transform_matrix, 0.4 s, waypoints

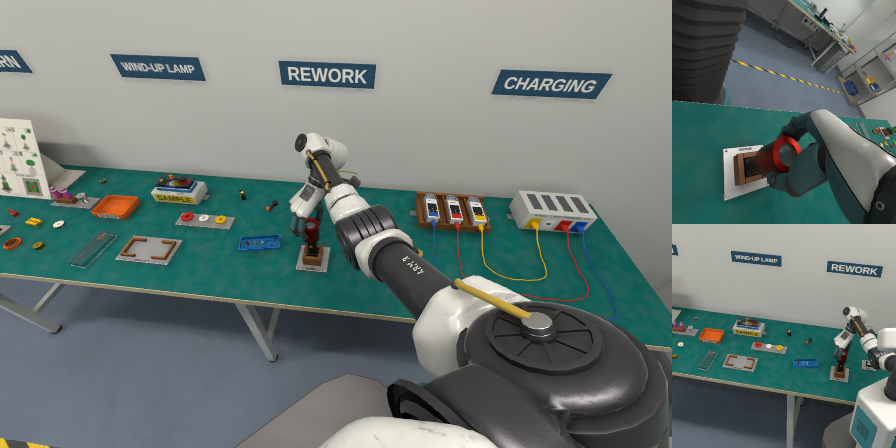R 544 -279 155, 1 0 -100, -22 97 0, 44, tips 15 16 124, 24 75 125, 5 74 125, -10 43 56, -22 42 51. Base. Head -34 47. Camera 58 -48 758, 56 -37 -74, -55 -83 0
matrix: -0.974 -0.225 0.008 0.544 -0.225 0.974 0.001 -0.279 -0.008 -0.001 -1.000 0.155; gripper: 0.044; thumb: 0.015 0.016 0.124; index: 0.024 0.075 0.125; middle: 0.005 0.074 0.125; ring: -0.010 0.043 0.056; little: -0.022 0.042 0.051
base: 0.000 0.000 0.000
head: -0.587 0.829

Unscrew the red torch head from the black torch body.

matrix: -0.928 -0.373 -0.005 0.543 -0.373 0.928 0.000 -0.279 0.004 0.002 -1.000 0.155; gripper: 0.065; thumb: 0.015 0.006 0.124; index: 0.024 0.086 0.125; middle: 0.006 0.086 0.125; ring: -0.010 0.042 0.059; little: -0.021 0.040 0.054
